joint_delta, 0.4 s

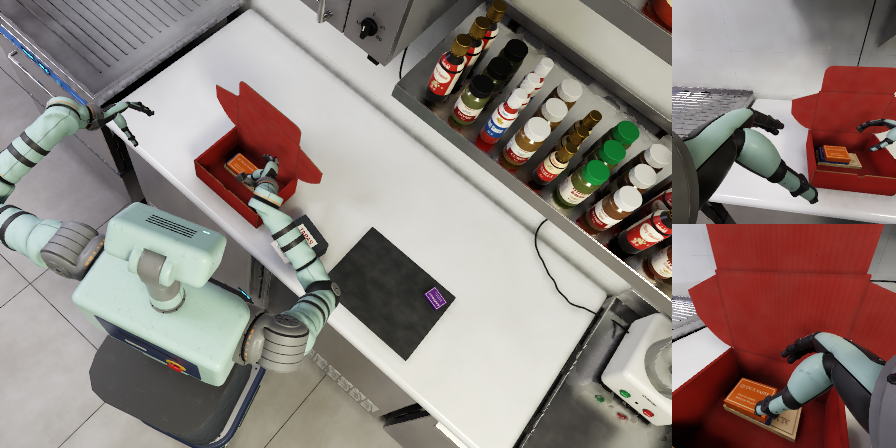R joints 40 16 -46 99 25 -76 119, 513 61 155, 24 65 -72, 95 -30 5, 68, tips 13 -1 105, 18 79 106, 3 80 105. L joints -6 69 20 120 108 -66 63, 405 341 290, 12 -70 -70, -99 -17 0, 81, tips 13 10 103, 18 -89 104, 3 -90 105. Torso joints 355. Base. Camera -205 -268 1575, 42 3 -91, 40 -90 16

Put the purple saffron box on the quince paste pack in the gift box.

R419630552661581436490499t500500500i500500500m500500500 L500500500499501500499500t500500500i500500500m500500500 B500500500
